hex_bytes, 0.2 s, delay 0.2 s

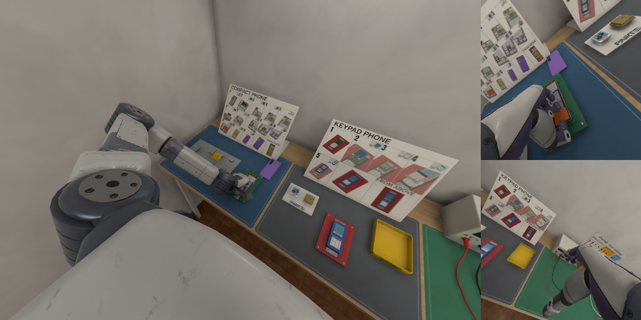R 554 274 -64, 0 100 0, 62 0 78, 96, tips 15 -12 123, 21 106 124, 4 106 125, -13 107 122, -28 104 102. L 8 675 368, 1 100 -5, -57 -4 -82, 12, tips 17 -28 106, 17 -65 109, 7 -45 64, -10 -42 57, -22 -42 52. Head 39 50. Camera 1540, 0 77 64, 100 0 0

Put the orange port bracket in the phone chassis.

800800800800800800000800800800800800800800800800800800800800800800800800800800800800E4780681181A7FB7CF817800800800800800800800800800800800
